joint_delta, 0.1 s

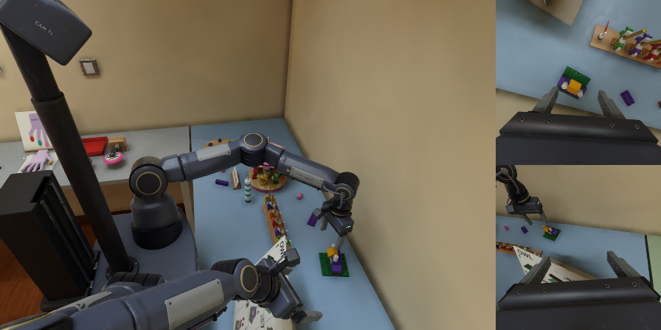R joints 102 19 109 138 94 -23 53, 413 -217 338, 68 18 -71, 25 -97 0, 110. L joints 7 83 58 48 104 -86 -131, 626 56 155, -6 -1 -100, -19 98 0, 77. Torso joints 576. Base. Camera 236 -565 987, 14 78 -61, 98 -18 -1

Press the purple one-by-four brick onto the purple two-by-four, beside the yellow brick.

L512478508515522483590501 B500500500
